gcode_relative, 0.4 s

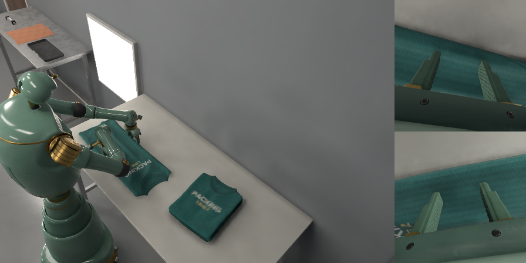R 330 -10 51, 1 0 -100, -3 100 0, 56. L 541 8 51, 11 1 -99, 2 -100 -1, 57. Base. Camera -231 -1263 1496, 53 50 -68, 72 -69 5

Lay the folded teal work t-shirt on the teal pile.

T1 G91 G1 X-4.2 Y6.8 Z-3.1 A-0.3 B-0.4 C-1.9 S55.8
T2 G91 G1 X0.1 Y-6.5 Z-2.5 A0.1 B-0.3 C-1.9 S56.8
